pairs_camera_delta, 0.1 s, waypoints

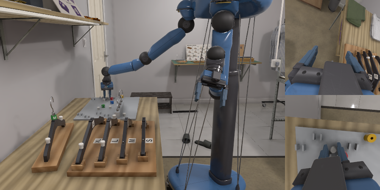R -285 11 1919, -5 85 53, 97 -8 22, 31. L 268 25 943, -23 90 -38, -97 -25 -1, 94. Base. Camera 528, -2 -97 -25

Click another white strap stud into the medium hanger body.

R: grip=-31 | L: position x=+0 y=+0 z=+0 | base forward=+0 left=+0 turn_left=+0.0
